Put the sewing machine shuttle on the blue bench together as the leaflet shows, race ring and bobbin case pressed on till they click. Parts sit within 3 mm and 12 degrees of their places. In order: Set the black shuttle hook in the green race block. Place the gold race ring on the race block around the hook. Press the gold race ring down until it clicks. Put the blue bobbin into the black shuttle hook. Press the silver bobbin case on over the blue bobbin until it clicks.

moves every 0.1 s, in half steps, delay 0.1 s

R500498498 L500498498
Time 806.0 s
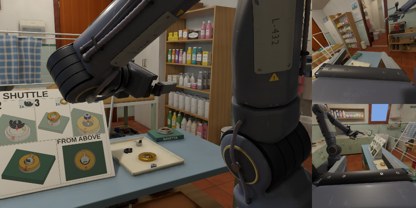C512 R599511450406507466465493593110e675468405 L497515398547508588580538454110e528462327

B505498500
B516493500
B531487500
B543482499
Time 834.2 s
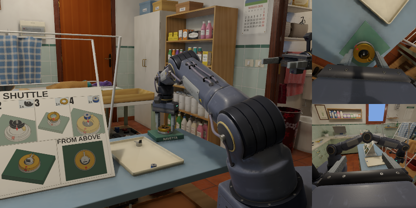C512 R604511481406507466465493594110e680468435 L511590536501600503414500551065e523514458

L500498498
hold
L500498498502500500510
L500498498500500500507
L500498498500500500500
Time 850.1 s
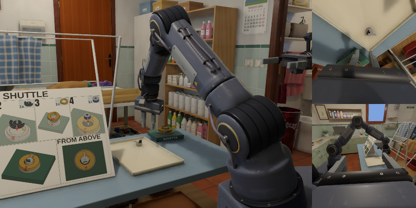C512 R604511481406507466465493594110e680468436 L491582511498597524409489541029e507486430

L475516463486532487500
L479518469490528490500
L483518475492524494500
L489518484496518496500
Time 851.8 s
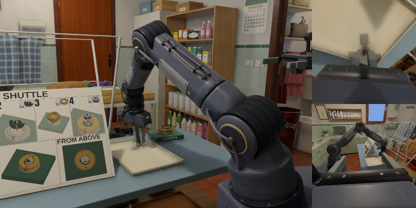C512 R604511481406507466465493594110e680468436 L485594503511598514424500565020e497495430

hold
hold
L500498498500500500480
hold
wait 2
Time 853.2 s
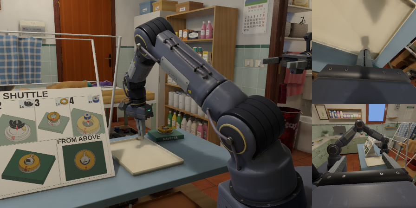C512 R604511481406507466465493594110e680468436 L488584507512598513427500569002e500493430

L558454562500528500500
L561466569500530500500
L565476571500530500500
L565488571500530500500
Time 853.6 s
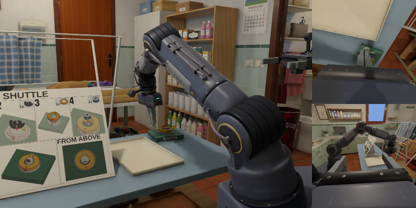C512 R604511481406507466465493594110e680468436 L500576521515598509443500582002e506498441

L559498566502530500500
L548506554502526500500
L537510538502520500500
L523514523502514500500
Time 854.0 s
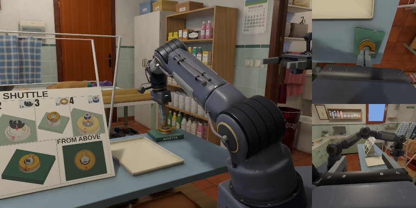C512 R604511481406507466465493594110e680468435 L511577533516598507460500592002e514508452

L510512508
L504506502500502500500
hold
hold
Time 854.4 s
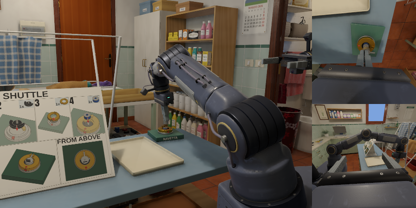C512 R604511481406507466465493594110e680468435 L512579535516598507463500593002e515511454

hold
hold
hold
L500498496
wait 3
L498508496
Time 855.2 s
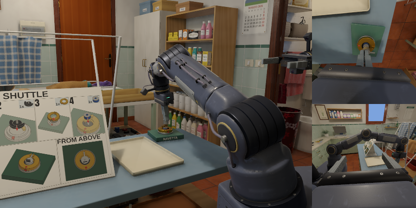C512 R604511481406507466465493594110e680468435 L512579534516598506463500593002e515510453

L498518496
L498522496
L500516498
L500512498
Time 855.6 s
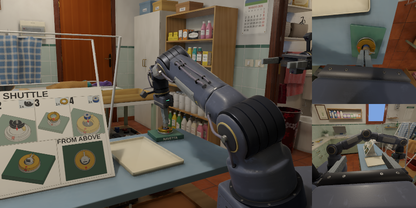C512 R604511481406507466465493594110e680468435 L512583534516598506463500593002e514512454

L500508498
L500504496
L500502496
hold
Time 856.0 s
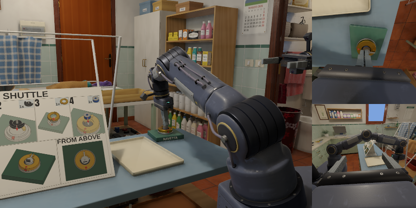C512 R604511481406507466465493594110e680468435 L512584534516598507463500593002e514512454

L502500498
hold
L500500500
hold
hold
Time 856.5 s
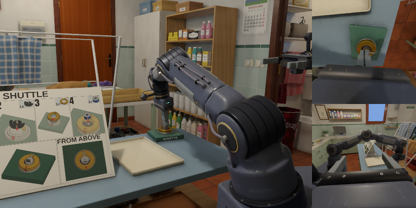C512 R604511481406507466465493594110e680468435 L512585534516598506463500593002e514513454

hold
L498502500
L496506502
L498506502
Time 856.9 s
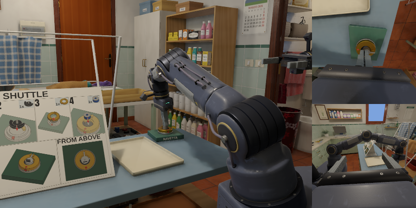C512 R604511481406507466465493594110e680468435 L512585535516598506463500593002e514514454

L502502500502500500500
L502502494
L502500488
L500500490
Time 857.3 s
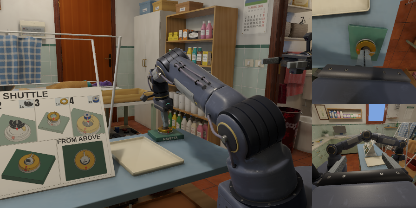C512 R604511481406507466465493594110e680468436 L512586534516598507463500593002e513512453

L500500498
hold
hold
L500498498
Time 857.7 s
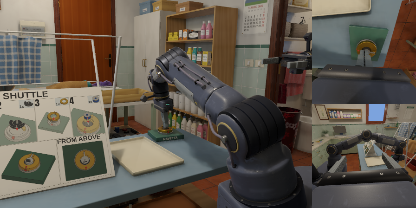C512 R604511481406507466465493594110e680468435 L512586534516598507463500593002e513512454

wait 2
L500502498
L500508498
L500512498
L500516498
L500518498
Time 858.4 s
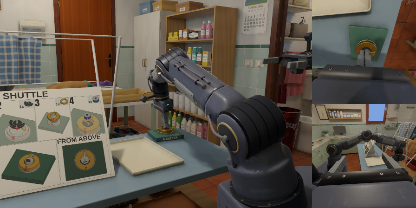C512 R605511481406507466465493594110e680468436 L512586534516598508463499593002e513513454

L500520498
L500520498
L500518498
L500512498
L500504498
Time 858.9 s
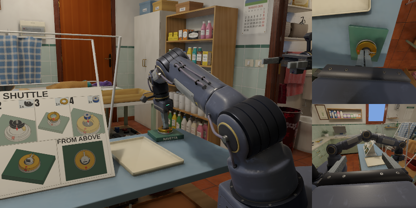C512 R605511481406507466465493594110e680468436 L512587534517598507463499593002e514513454

L500498498
L500494498
L500492496
hold
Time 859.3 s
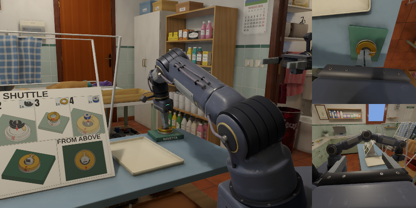C512 R604511481406507466465493594110e680468436 L512586534516598507463500593002e514513454

hold
L500494498500500500522
hold
hold
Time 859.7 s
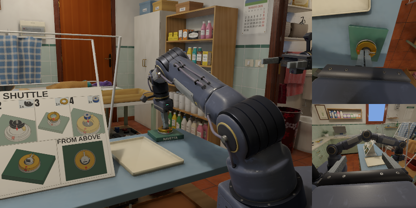C512 R604511481406507466465493594110e680468435 L512586534516598507463500593002e514513454

hold
hold
hold
L500498496
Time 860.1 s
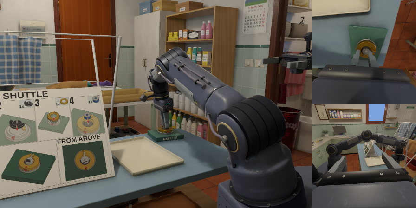C512 R604511481406507466465493594110e680468435 L512586534516598507463500593024e514513454

L500486496
L500470494
L502454488504500502500
L505442482508500506500
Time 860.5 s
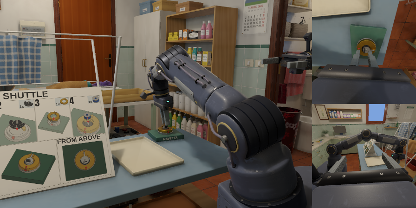C512 R604511481406507466465493594110e680468435 L512581533516598508463499593024e513508452

L507436474515498515500
L509440466521498519500
L510450462525498521500
L507462466523498521500
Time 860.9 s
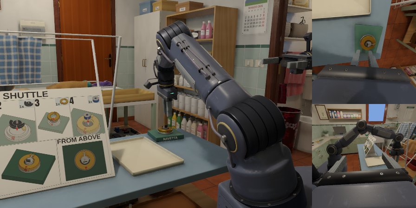C512 R604511481406507466465493594110e680468435 L514569527504598522463481591024e514489439

L507474474519498517500
L505482480517498515500
L503490486514498511500
L502494492508498506500
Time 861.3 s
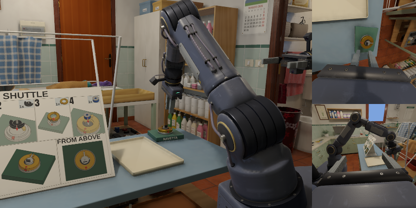C512 R604511481406507466465493594110e680468436 L515565524493594534465465587024e516480431

L502496496504500504500
hold
L498500496500500500500
hold
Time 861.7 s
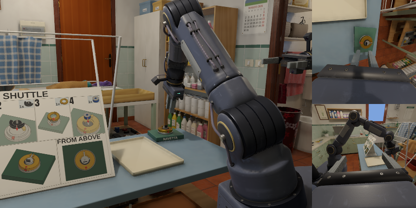C512 R604511481406507466465493594110e680468436 L515564523491593536465463586024e517479430

hold
hold
hold
hold
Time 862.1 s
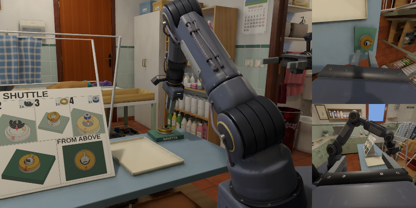C512 R604511481406507466465493594110e680468436 L515565523491593536465464586024e517479430

hold
hold
hold
hold
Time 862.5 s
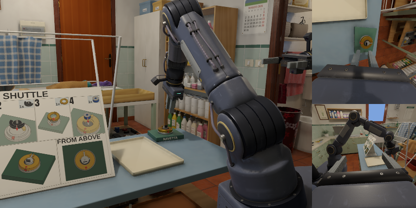C512 R604511481406507466465493594110e680468436 L515565523491593536465464586024e517479430

done
